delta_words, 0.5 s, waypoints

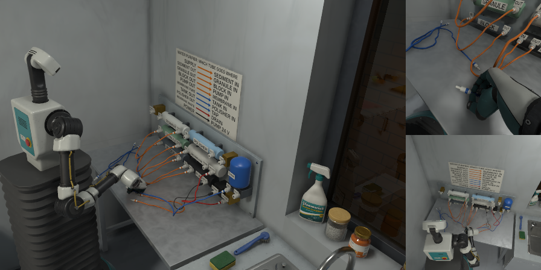R -327 1154 1636, -35 91 24, 56 0 83, 0, tips 18 35 106, 19 51 108, 6 43 73, -10 40 65, -21 39 58. Base. Camera 1970, 2 44 90, 100 -5 0

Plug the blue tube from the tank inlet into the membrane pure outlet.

R left 1 up 18t500506498i501495497m500500494r500500494l501501496 B500500500
